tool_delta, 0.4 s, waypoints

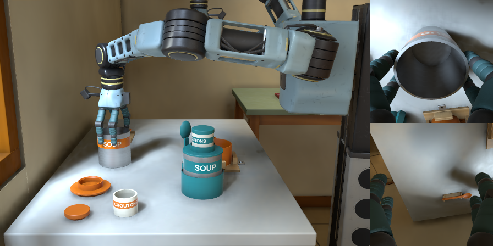R 46 99 1369, 0 100 0, -20 0 -98, 112, tips 19 -66 131, 19 66 131, -19 66 131, -19 -66 131. L -196 313 1068, -1 100 0, 20 0 98, 80, tips 19 48 131, 19 -49 131, -19 -48 131, -19 49 132. Base. Camera 396, 0 25 97, 100 0 0

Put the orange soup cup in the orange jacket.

R500500500500500500500 L500500500500500500482t500480499i500530498m500530497r500472497 B500500500
